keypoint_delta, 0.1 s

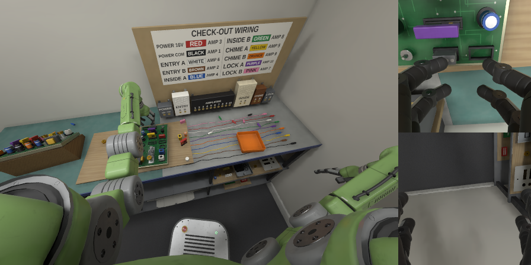R 565 587 161, 0 100 0, -12 0 99, 126, tips 18 -74 147, 18 74 147, -18 74 147, -18 -74 147. L -332 627 579, 0 99 13, -100 1 -8, 40, tips 18 28 146, 18 -28 147, -18 -24 146, -18 24 146. Base. Camera 713, 0 79 62, 100 0 0

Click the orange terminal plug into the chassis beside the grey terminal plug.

R499500500m500500500 L449500470509497523501497508t500499500i500501500m500497500r500502501 B500500500
